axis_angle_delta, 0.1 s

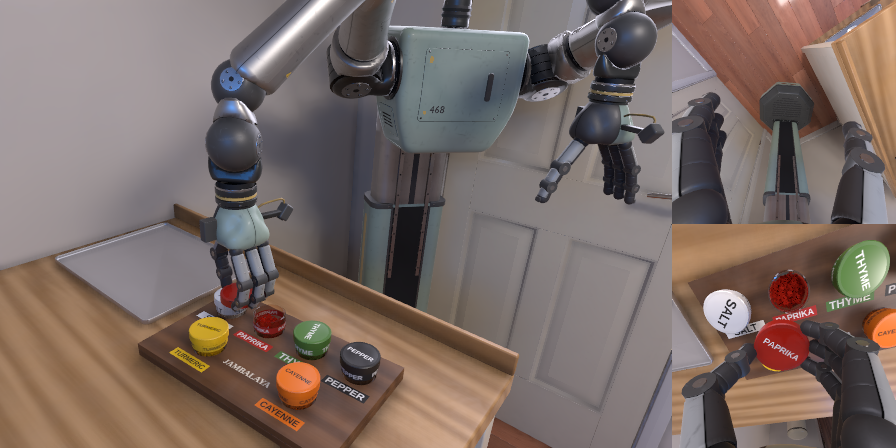R 445 -506 117, 1 0 -100, 86 51 1, 55, tips 0 -39 145, 23 26 146, 0 34 146, -23 25 146. L 482 57 275, 0 0 -100, 0 -100 0, 126, tips 0 76 145, 23 -74 147, 0 -74 147, -23 -74 147. Base. Camera 1079 -522 502, -89 23 -39, 23 97 5

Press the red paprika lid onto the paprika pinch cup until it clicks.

right position: 0.7 0.5 0.0; rotation: 0.01 0.02 -1.00 2.1; gripper: 4.0; thumb: 0.0 1.3 -0.2; index: 0.0 -0.7 -0.1; middle: 0.0 -0.7 -0.1; ring: 0.0 -0.6 -0.1
left position: 0.0 0.0 0.0; rotation: -0.69 -0.72 0.02 0.1
base: 0.0 0.0 0.0
